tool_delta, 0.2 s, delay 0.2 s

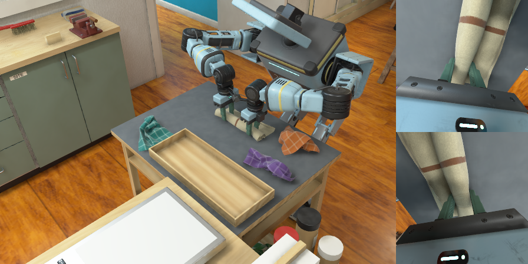R 75 1025 1415, 6 100 -5, -76 1 -65, 36. L 172 1024 1300, -4 100 6, 77 -1 64, 33. Base. Camera 1890, -4 62 79, 100 6 0

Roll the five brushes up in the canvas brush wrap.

R500501500500500500496 L501500500501499500496
